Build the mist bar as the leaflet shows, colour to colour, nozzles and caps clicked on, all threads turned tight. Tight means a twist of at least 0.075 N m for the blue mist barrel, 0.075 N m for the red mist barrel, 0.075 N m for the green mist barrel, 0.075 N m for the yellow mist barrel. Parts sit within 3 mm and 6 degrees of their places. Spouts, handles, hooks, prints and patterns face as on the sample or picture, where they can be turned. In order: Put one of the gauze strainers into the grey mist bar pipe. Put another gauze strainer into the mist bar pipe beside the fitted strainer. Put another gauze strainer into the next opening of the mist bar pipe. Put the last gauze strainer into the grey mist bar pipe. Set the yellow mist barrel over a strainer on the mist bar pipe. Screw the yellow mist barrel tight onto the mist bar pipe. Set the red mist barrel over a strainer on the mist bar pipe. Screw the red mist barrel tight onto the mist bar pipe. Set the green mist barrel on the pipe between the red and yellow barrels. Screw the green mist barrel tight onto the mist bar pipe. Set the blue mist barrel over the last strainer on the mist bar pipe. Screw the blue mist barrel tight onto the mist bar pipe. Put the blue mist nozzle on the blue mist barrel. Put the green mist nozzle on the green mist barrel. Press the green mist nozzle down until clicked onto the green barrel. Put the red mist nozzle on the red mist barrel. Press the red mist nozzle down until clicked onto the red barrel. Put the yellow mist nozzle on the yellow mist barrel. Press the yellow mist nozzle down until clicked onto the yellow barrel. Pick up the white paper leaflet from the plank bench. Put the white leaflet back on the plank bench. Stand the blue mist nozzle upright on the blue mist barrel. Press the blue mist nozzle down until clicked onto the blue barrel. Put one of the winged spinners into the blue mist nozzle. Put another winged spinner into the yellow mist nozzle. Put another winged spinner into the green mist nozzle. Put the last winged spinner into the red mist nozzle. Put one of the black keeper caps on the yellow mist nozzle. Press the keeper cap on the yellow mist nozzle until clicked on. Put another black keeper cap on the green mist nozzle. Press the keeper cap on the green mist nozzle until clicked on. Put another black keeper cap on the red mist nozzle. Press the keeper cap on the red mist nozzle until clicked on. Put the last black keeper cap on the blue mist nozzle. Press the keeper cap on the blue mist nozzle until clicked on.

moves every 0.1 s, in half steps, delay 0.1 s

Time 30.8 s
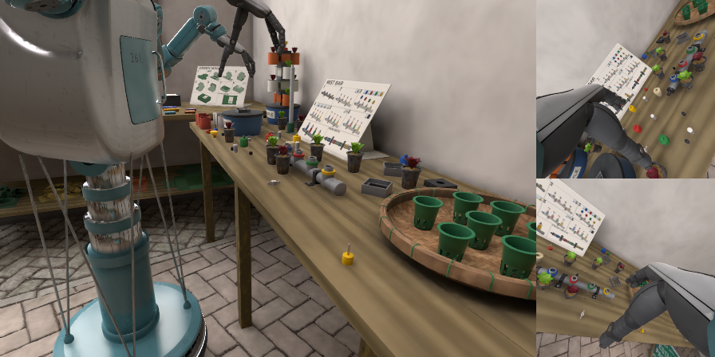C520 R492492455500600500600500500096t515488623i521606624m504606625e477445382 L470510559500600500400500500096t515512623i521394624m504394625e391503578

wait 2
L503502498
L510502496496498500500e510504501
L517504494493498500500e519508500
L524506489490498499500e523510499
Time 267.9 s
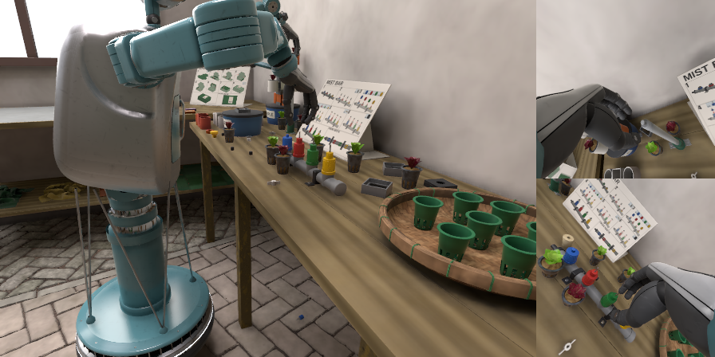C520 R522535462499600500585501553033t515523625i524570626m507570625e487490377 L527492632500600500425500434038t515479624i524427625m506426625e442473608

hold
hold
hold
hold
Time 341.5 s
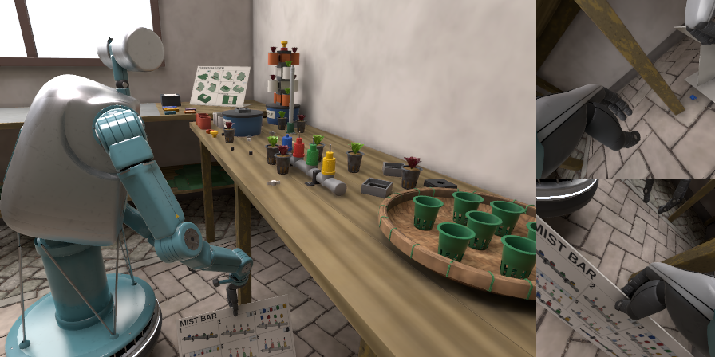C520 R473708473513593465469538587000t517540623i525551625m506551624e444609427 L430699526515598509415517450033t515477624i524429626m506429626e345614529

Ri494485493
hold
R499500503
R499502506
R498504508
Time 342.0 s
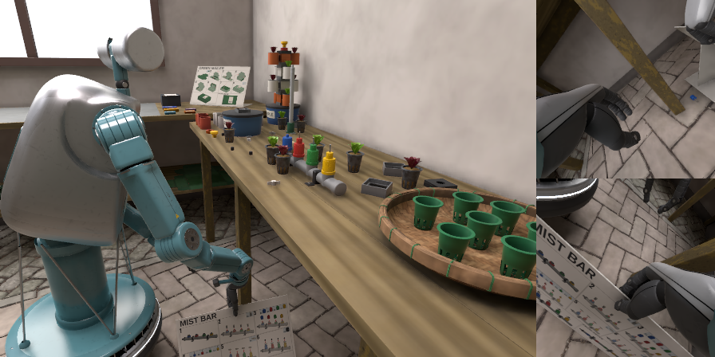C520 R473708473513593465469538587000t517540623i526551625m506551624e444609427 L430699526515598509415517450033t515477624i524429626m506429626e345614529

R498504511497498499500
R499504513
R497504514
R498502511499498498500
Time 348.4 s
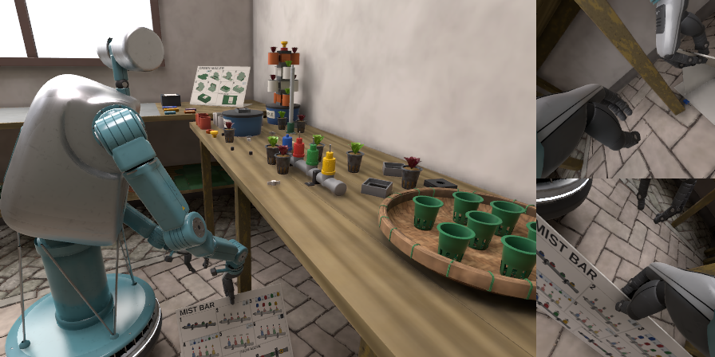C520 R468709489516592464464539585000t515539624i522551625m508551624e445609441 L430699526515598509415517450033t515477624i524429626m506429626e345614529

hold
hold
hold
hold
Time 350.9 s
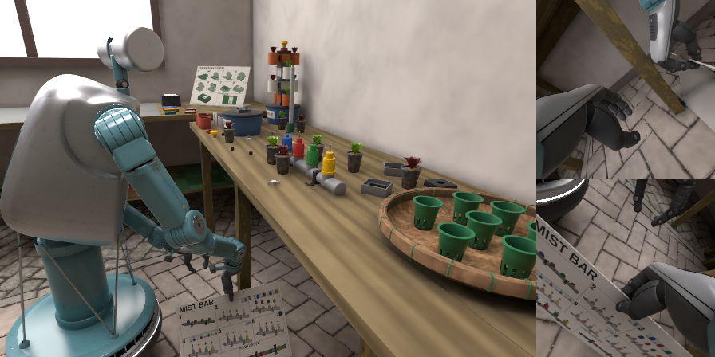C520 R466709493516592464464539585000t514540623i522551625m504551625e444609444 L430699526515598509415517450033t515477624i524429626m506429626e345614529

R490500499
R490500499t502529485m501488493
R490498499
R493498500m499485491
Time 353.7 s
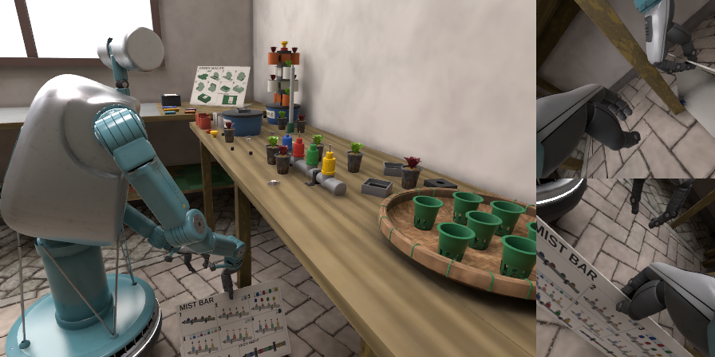C520 R466708494515592464464539585000t514539623i524551625m505551625e444609445 L430699526515598509415517450033t515477624i524429626m506429626e345614529

R501496494i496485493m500487492
R502496496502500499500
R504496495i496486493m500488493
R503496493501498502500t503529486i496485493m502490495
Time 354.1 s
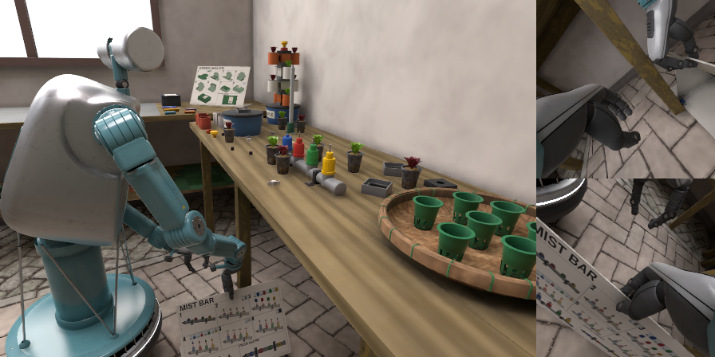C520 R466708494515592465464538585000t514539623i523551625m503551625e444609443 L430699526515598509415517450033t515477624i524429626m506429626e345614529

R501496494501498502500m500487493
R501496494i496486493m497483489
R503494493503500501500i495487494m498484490
R503494493i495490495
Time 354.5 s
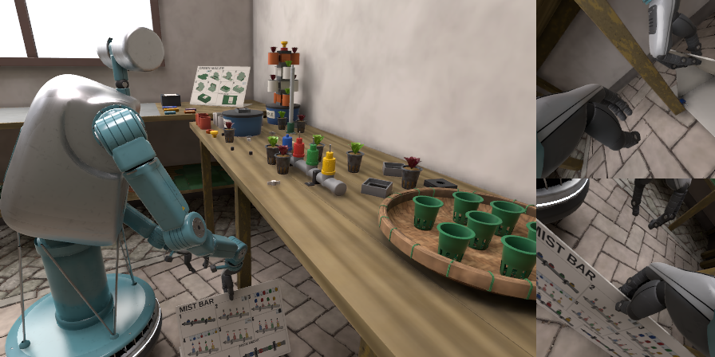C520 R467707492515593466463537585000t515539624i527550625m506551625e445609440 L430699526515598509415517450033t515477624i524429626m506429626e345614529

R504492491501500502500
R504492488501500502500i495486494m498485491
R508492486503500501500i495487494
R508492486503500501500
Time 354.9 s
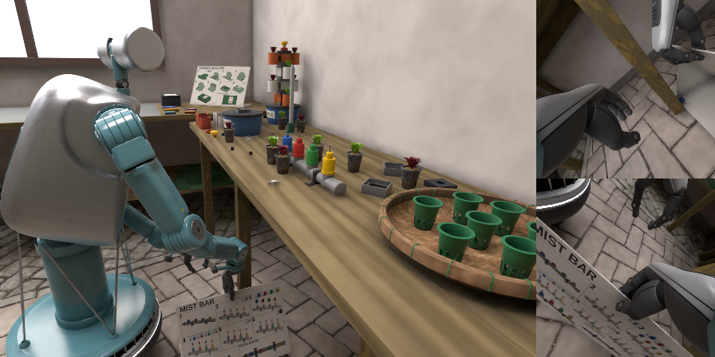C520 R468706490514594468463535586000t515539624i525551625m507551625e445609436 L430699526515598509415517450033t515477624i524429626m506429626e345614529

R506492487
R504494491501500502500
Rt503530485i494489495
hold
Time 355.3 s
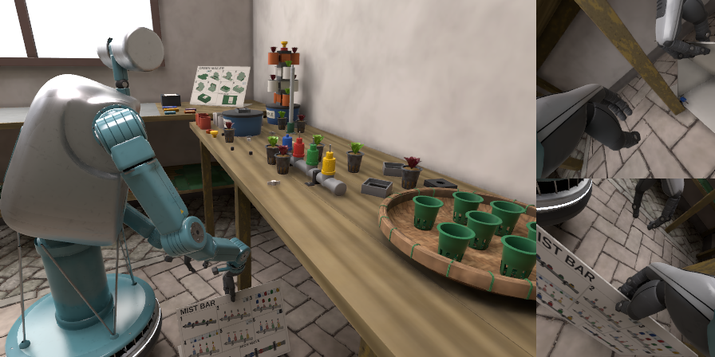C520 R469705488513594469463533587000t515539624i526551625m507551625e445609434 L430699526515598509415517450033t515477624i524429626m506429626e345614529

hold
Ri495486493
hold
hold
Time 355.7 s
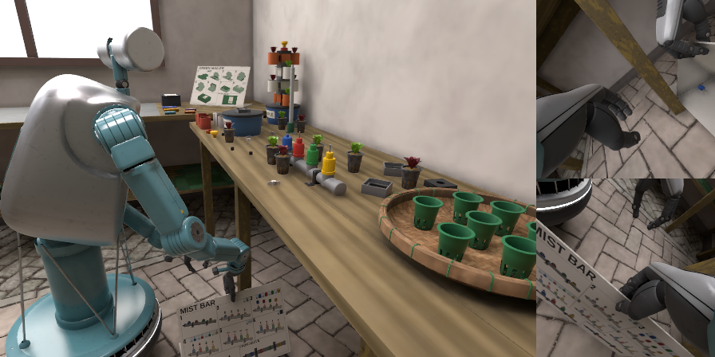C520 R469705488513594469463534586000t515539624i524551625m507551625e446609434 L430699526515598509415517450033t515477624i524429626m506429626e345614529

hold
R501496497
R503494493502500499500
R504490488503500501500
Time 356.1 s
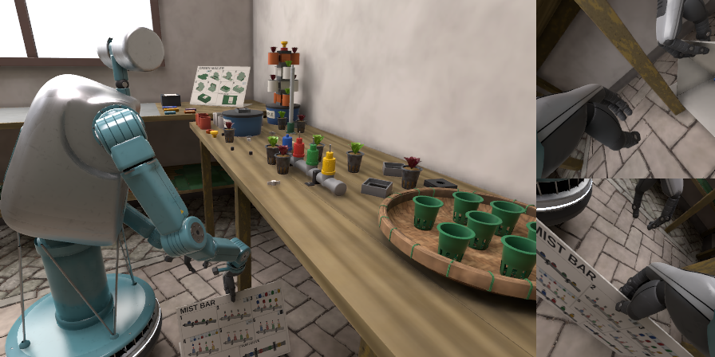C520 R469704487513594469463533587000t515539624i524551625m507551625e446609432 L430699526515598509415517450033t515477624i524429626m506429626e345614529

R505488485
R508484479501502502500
R509480477503502501500
R512478474503502501500
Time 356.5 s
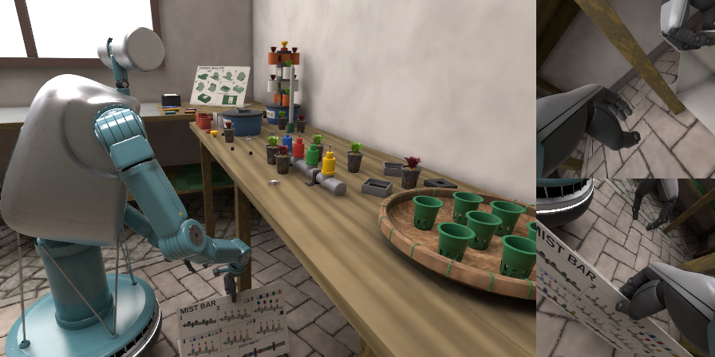C520 R470701483512595471463531588000t515539624i524551625m507551625e446608426 L430699526515598509415517450033t515477624i524429626m506429626e345614529

R512476471
R514476465501502502500
R514478463
R516478459503502501500
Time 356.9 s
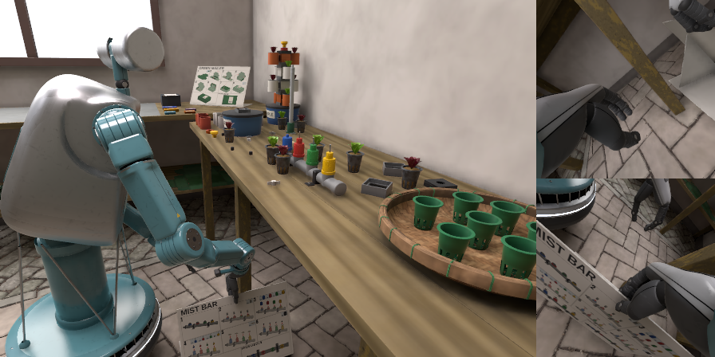C520 R473697476511595472464530588000t515539624i524551625m507551625e447606420 L430699526515598509415517450033t515477624i524429626m506429626e345614529

R515478457
R516478459
R514482463500502500500
R510486470t504530485i495485493m498485490
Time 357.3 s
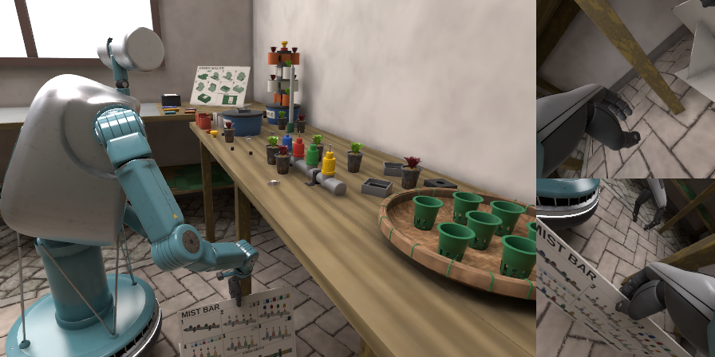C520 R476692467510596474465528589000t515539624i524551625m507551625e448603410 L430699526515598509415517450033t515477624i524429626m506429626e345614529

R507490481
R505494492501500502500i495487494m498485491
Rt504531485i494490495
hold
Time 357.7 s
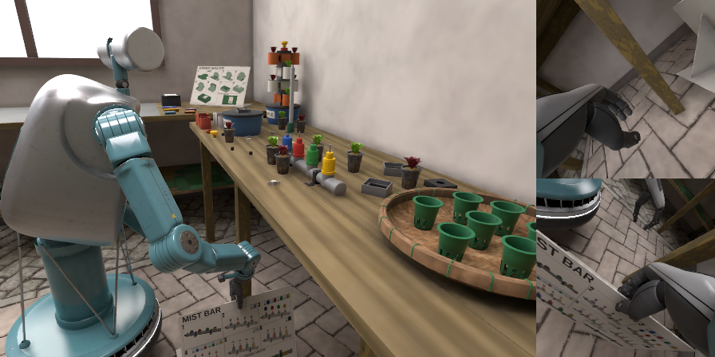C520 R477691464510596474465528590000t515539624i526550625m507552625e448601408 L430699526515598509415517450033t515477624i524429626m506429626e345614529

R500498500t505530485i494488494m498484490
Ri495485493
Ri495483492 B495503498
Rm499486492 B486509496
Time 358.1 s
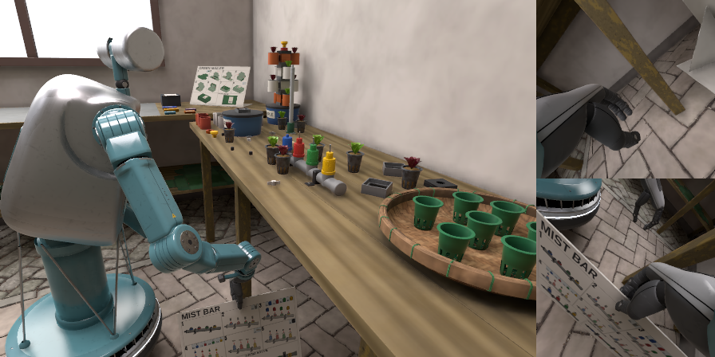C520 R477692464509596474465528590000t516539624i527551625m506550624e447601407 L430699526515599509415517450033t515477624i524429626m506429626e345614529

Ri494486494 B476515493
Ri494489495 B468521490
B461526488
B455530486
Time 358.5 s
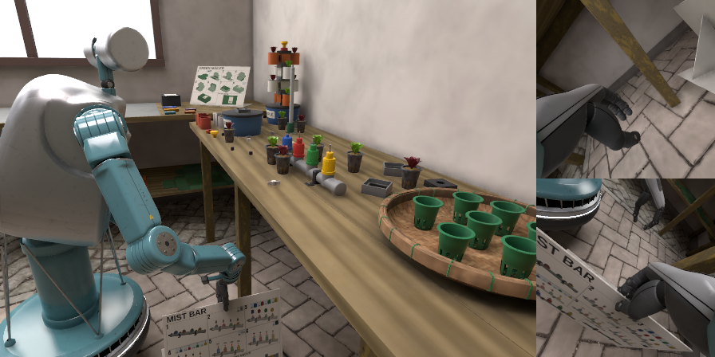C520 R460692461509596474468528591000t515539624i526550625m505551625e429601406 L415699524515598508414517453033t515477624i524429626m506429626e330614531

Ri494487494m500486491 B450533485
B448535484
Rm500487493 B447535484
B448534484
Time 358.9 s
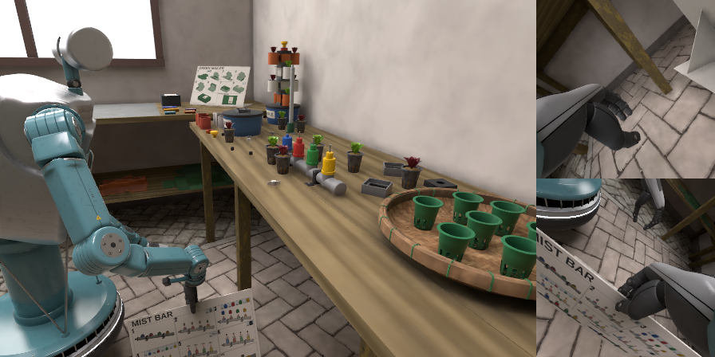C520 R436691459508596474472528592000t515539624i527550625m505551625e407601404 L394699524516598508412517456033t515477624i524429626m506429626e312614533

B451533485
Rm498484490 B455530486
B461526488
Rm498483489 B468521490
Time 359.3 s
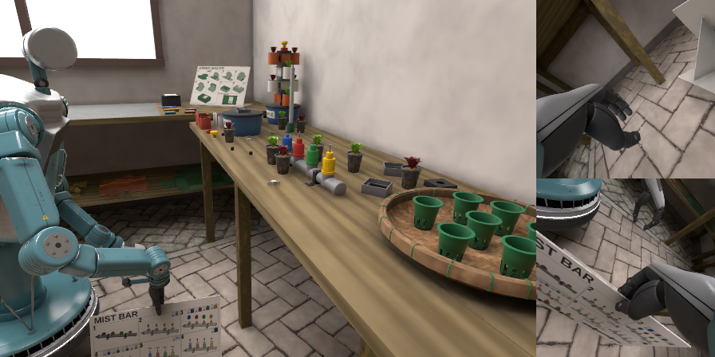C520 R410691457507596473476528593000t515539624i527550625m507552625e377601404 L370699524516598507410518461033t515477624i524429626m506429626e289614537

B476515493
B485509495
Rt505531485m499485491
hold
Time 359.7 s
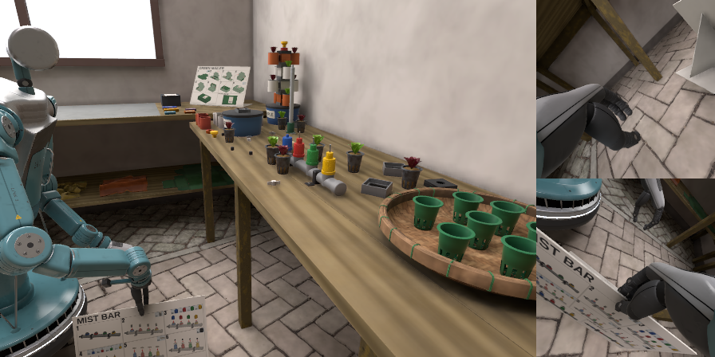C520 R398691456506596473478528594000t515539624i527550625m505551625e362601404 L360699524516598507409518462033t515477624i524429626m506429626e277614539

hold
hold
hold
Ri493486493m498484490
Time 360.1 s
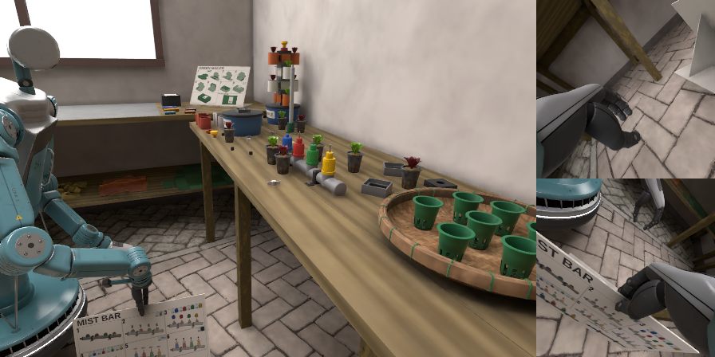C520 R399691456506596473478528594000t515539624i527550625m507551625e362601404 L361699524516598507409517462033t515477624i524429626m506429626e277614539

hold
hold
R508486502499492498500t506530485i495483492m499485491 L498492520500492500500t500506501i500494500m500494500
R517474504499482498500 L495482541498482501500t500509501i500492500m500492500
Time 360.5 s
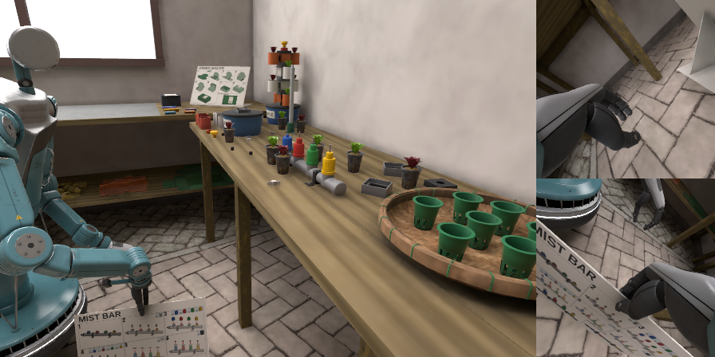C520 R399691456507596473476528593000t515539624i523551625m506551625e363601404 L361698525516598507410517460036t515478624i524427626m506427626e276614539

R523460507497472499500 L494472561499480503500e477498527
R526450507497468499500i495482491m500487493 L495464574499482503500t500504500e477500550
R528440506497468499500 L499454581499488503500e482498576
R524436504497468499500 L502448577498494504500e481494578
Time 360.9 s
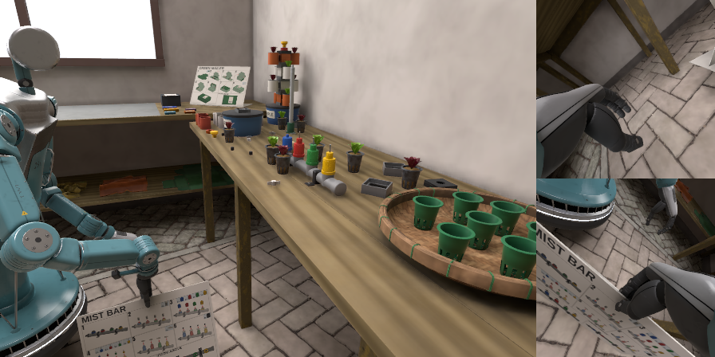C520 R405681457513596474456529585000t515539624i523551625m506551625e369598404 L360691540513599508415515449050t515486625i524421626m506421626e272614549

R522428505499470498500m499485491 L504450566
R521420503500470500500 L505458553499500503500
R521412503500468500500 L506460546499502503500
R519408504500468500500t505530485m500487492 L508460547498500504500
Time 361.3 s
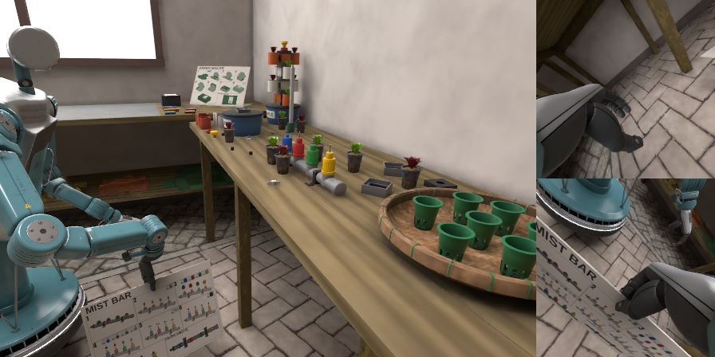C520 R410664458520595478438530572000t515539624i523551625m505550625e375592402 L361681553511599507415513449050t515486625i524421626m506421626e269612560

R519404504497468499500 L509458544
R518402503497468499500 L510456541498500501500
R514404503500468500500 L509456540499500503500
R511406502500468500500 L511452540498500504500e507490545
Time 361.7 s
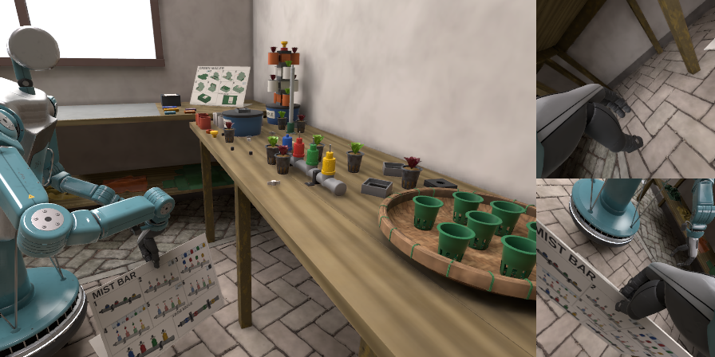C520 R414643459525595483422531555000t515539624i523551625m506551625e382585401 L362672562509600505415510448050t515486625i524421626m506421626e269610568

R511406502499468498500m499486491 L517438541498500504500e513488551
R509404504499466498500 L521424541498500504500
R507400503499464498500e535456506 L523416533498500504500
R505398504499462498500e540438503 L524416523498502504500
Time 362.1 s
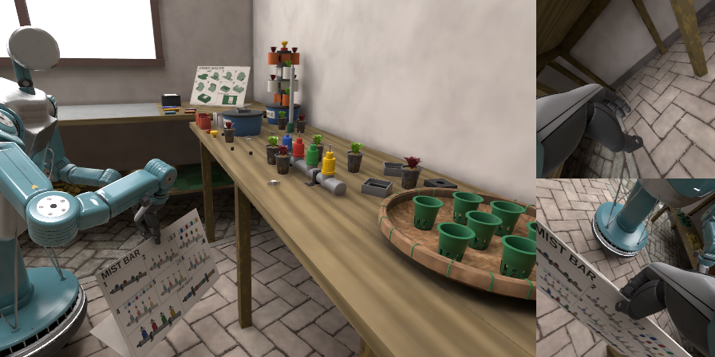C520 R416622460530595489411532533000t515539624i523551625m506550625e388577402 L367656570506600503415507448050t515486625i524421626m506421626e272608578

R505400504498462497500e542424502 L525414517498504504500
R505404504498466497500e536422501 L525412517498506504500
R504412502499470498500e530428502 L525410517498508504500
R502420503499474498500e524434504 L524410516498508504500
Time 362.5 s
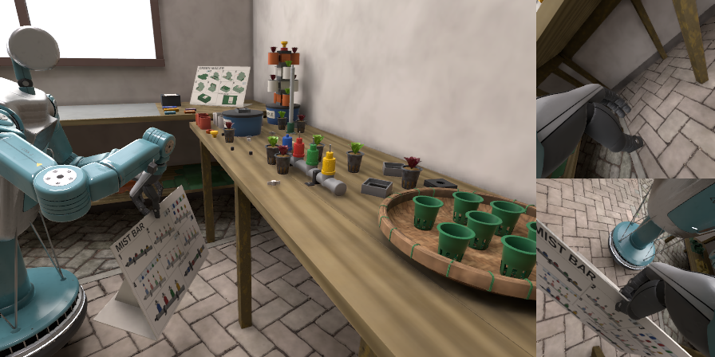C520 R417602461534594497406534508000t515539624i523551625m506551625e396561402 L372637573503600501412503452050t515486625i524421626m506421626e281606585

R503428505501478497500e518440505 L522414512499510503500
R503432508501482497500e514442508 L519418512499510503500
R502438506500484496500e510446505 L516422511499510503500
R502444506500486496500e509454506 L514430508499510503500
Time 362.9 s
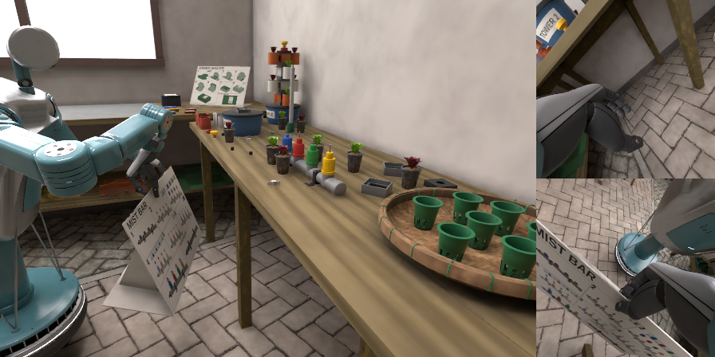C520 R417589462536593501407536496000t515539624i523551625m506551625e399551403 L376621576501600500410502457050t515486625i524421626m506421626e289604589

R500456504501490497500t504530485m499487492e506466506 L510442505499510503500
R500470504501494497500e504476502 L507452503498508501500
R501486502e501486497 L504460502500508500500
Rm497485490 L501466502500508500500
